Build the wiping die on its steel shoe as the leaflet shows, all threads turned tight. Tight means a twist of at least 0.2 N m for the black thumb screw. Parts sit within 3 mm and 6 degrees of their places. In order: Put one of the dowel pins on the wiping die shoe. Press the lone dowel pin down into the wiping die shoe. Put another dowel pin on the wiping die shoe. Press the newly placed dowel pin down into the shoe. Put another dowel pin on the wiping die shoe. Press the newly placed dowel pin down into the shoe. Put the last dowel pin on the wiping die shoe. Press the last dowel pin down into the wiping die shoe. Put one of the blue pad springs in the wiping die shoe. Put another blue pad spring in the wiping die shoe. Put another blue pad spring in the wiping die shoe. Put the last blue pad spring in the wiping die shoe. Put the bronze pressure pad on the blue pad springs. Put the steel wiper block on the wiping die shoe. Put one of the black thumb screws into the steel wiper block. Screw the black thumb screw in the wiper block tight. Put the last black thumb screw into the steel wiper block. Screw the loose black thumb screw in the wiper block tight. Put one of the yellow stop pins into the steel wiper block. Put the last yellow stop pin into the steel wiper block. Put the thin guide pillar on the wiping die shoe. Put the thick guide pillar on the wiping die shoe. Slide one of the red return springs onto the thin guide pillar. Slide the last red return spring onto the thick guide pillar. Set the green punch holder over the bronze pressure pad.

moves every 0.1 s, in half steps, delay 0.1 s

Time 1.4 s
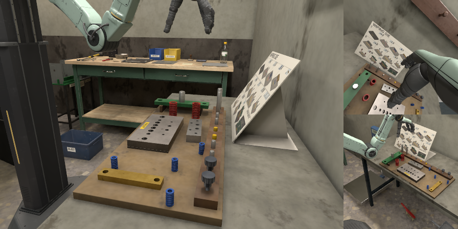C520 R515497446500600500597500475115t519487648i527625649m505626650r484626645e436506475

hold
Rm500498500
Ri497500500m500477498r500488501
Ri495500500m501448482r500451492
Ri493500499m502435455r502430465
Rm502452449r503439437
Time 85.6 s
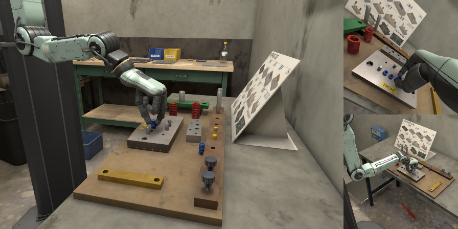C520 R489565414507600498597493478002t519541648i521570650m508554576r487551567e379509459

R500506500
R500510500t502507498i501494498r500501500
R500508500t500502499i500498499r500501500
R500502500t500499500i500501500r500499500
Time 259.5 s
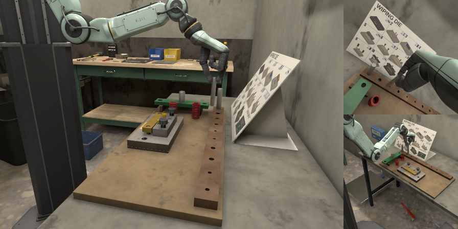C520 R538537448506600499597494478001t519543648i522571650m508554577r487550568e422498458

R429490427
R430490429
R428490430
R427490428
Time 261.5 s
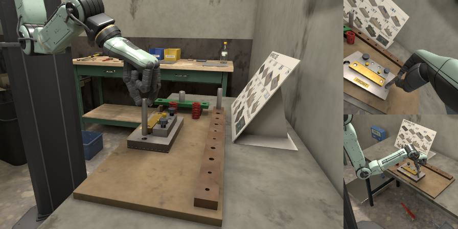C520 R484543394505600499597495478001t520543648i522571650m508554576r487552568e388508451

R499502498
R501508497
R501510497
R501508497
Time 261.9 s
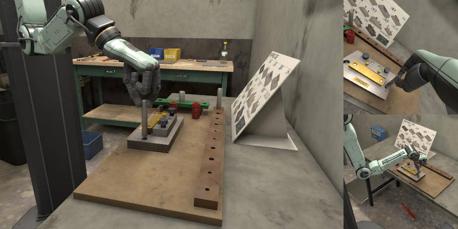C520 R485545394505600499597495478001t520543648i522571650m508554576r487552568e388508451

R499508498
R500510500
R498514501499500498500
R496516500500500496500t503514495i501486495
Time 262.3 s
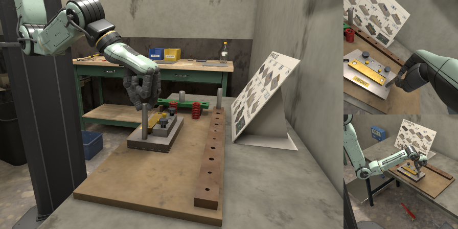C520 R485548393506600499597494478001t520543648i522571650m508554576r487552568e387508451

R493518499500502496500
R494516501500502496500
R496510502
hold
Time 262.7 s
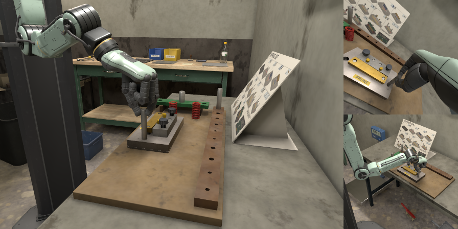C520 R483551393508600499597492477001t520543648i521571650m508554576r487552568e385508453

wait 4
Rt501508498i501492498
Rt500501500i500499500
Rt500499500i500501500
hold
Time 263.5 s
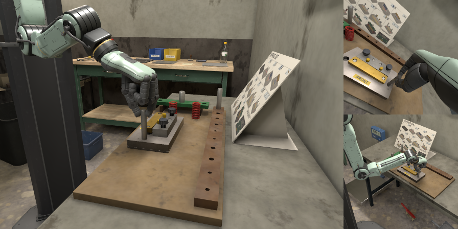C520 R484551393508600499597492477002t520542648i521572650m508554576r487552568e385508453

R500500500t500499500i500501500
hold
Rt500498500i499502500
Rt501498499
hold
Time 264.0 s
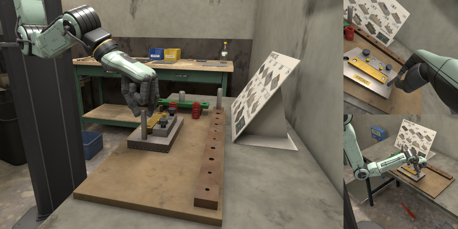C520 R484551393508600499597492477006t520539648i521574650m508554576r487552568e385508453

Rt500497500i500501500m500498504r500498505
R500496500t499497501i500501500m500499504r500497508
R500486500i500502500m500499509r500497508
R500478500m500500506r500499506
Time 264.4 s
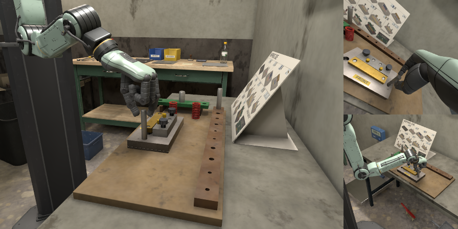C520 R484550393508600499597492477009t520536648i521576650m508553579r487550573e385508453

R500472500r500499504
R510468511t500497500i500503500m500500503r500500503
R529468533
R547476553i499502500m499500503r500500501
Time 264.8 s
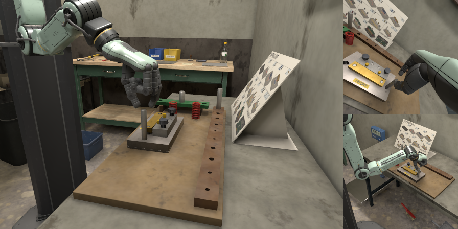C520 R486543397509600499597491477013t520534648i521579650m508552586r487549579e386508452

R560490567m499500503
R566500575
R567504577501498502500m500500502
R566504575
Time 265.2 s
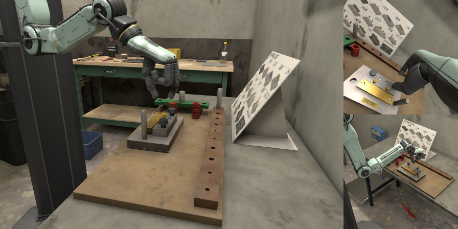C520 R498542411508600499597492477014t520533648i520580650m508552589r487548579e389508453

R566504575
R567504577
R564504576500500500500
R566502575
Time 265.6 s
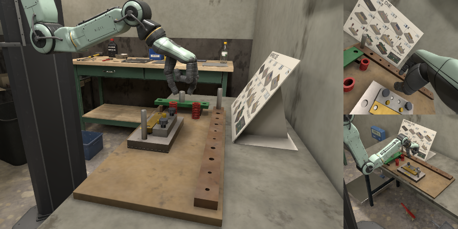C520 R513543427507600499597493478014t520533648i520580650m508552589r487548579e397507454

R566502575
R564502576
R564502576
R566504575500500500500
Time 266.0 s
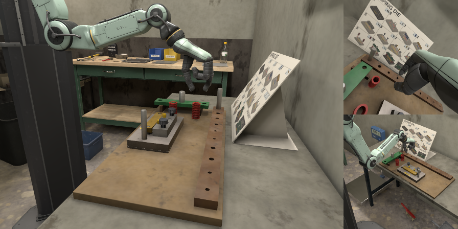C520 R528544444506600499597494478014t520533648i520580650m508552589r487548579e408504456

R567504577
R566502575
R566502575
R559502570500500500500
